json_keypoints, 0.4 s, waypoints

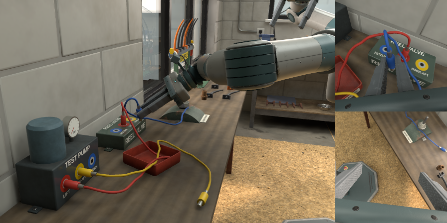R 358 -53 381, 14 49 -86, 97 -26 1, 128. L 571 588 110, 62 52 -59, 75 -61 26, 17. Camera -134 1295 438, 61 -73 -31, -76 -64 1
{"right": {"points": [341.6, -111.4, 484.8, 286.9, -33.6, 380.7, 429.8, -71.9, 382.1]}, "left": {"points": [496.8, 524.9, 180.9, 585.0, 576.4, 115.2, 557.0, 598.8, 105.7]}}

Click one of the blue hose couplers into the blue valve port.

{"right": {"points": [341.7, -111.5, 484.7, 287.0, -33.7, 380.7, 429.9, -72.0, 382.0]}, "left": {"points": [534.6, 572.2, 163.4, 616.8, 635.5, 102.4, 602.9, 649.9, 101.8]}}
